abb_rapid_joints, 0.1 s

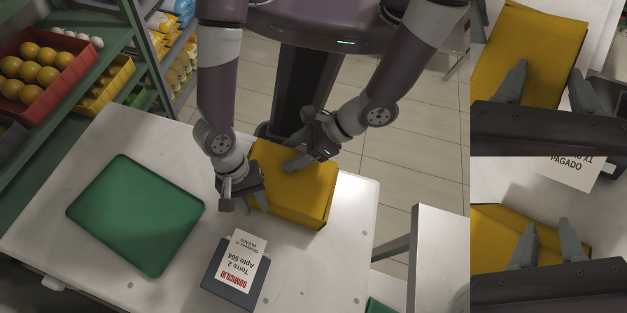R joints -6 57 14 75 54 30 116, 570 -41 85, 18 43 -88, 42 -84 -33, 31. L joints -9 24 49 92 99 33 12, 431 5 115, 20 -58 -79, -98 -16 -13, 58. Torso joints 812. Base. Camera 770 -11 682, -46 -17 -87, -30 95 -3
T_ROB_R: MoveAbsJ [-6.3,57.0,14.3,75.3,53.9,30.5,116.5], vmax, fine, tool0;
T_ROB_R: g_MoveTo 31.2;
T_ROB_L: MoveAbsJ [-9.3,23.6,49.5,92.0,98.8,33.4,11.7], vmax, fine, tool0;
T_ROB_L: g_MoveTo 58.4;
Set_torso [811.9];
Set_base [0.0,0.0,0.0];

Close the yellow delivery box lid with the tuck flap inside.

T_ROB_R: MoveAbsJ [-6.3,57.0,14.2,75.3,53.5,30.7,116.7], vmax, fine, tool0;
T_ROB_R: g_MoveTo 31.5;
T_ROB_L: MoveAbsJ [-9.8,26.9,46.0,93.2,97.7,31.0,21.7], vmax, fine, tool0;
T_ROB_L: g_MoveTo 55.7;
Set_base [-0.1,-0.1,0.0];
